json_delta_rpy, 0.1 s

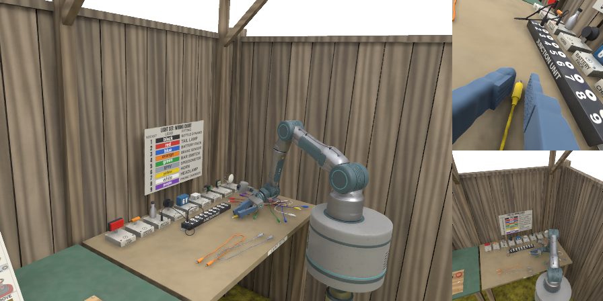R 583 -31 869, 45 81 -37, 89 -44 12, 18. Base. Camera -196 1503 1619, 48 -85 -23, -87 -50 5

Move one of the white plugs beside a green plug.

{"arm": {"position": {"x": -0.8, "y": -3.9, "z": 8.1}, "grip": 0.38}}
